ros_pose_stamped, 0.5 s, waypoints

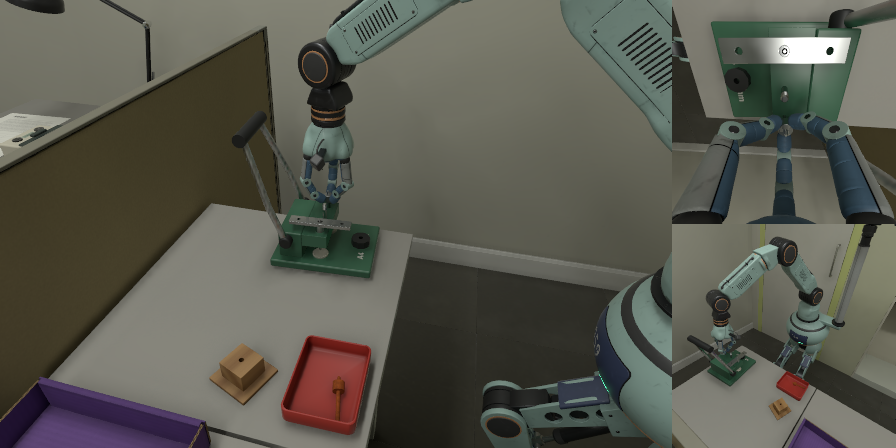R 530 -155 105, 0 -1 -100, 90 -44 0, 11, tips 0 -11 146, 12 7 146, -13 7 146. Base. Camera 325 568 557, 21 -79 -57, -97 -26 0
pose: {position: {x: 0.5298, y: -0.1555, z: 0.1047}, orientation: {x: 0.849, y: 0.529, z: -0.002, w: 0.004}}
gripper: {position: 0.0106}
thumb: {thumb_x: 0.0000, thumb_y: -0.0112, thumb_z: 0.1458}
index: {index_x: 0.0122, index_y: 0.0069, index_z: 0.1460}
middle: {middle_x: -0.0126, middle_y: 0.0075, middle_z: 0.1459}
base: {forward: 0.0000, left: 0.0000, turn_left: 0.000}

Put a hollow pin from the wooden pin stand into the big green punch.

pose: {position: {x: 0.5295, y: -0.1555, z: 0.0888}, orientation: {x: 0.849, y: 0.529, z: -0.002, w: 0.004}}
gripper: {position: 0.0000}
thumb: {thumb_x: 0.0000, thumb_y: 0.0018, thumb_z: 0.1387}
index: {index_x: -0.0073, index_y: -0.0038, index_z: 0.1336}
middle: {middle_x: 0.0068, middle_y: -0.0034, middle_z: 0.1334}
base: {forward: -0.0001, left: 0.0000, turn_left: 0.000}
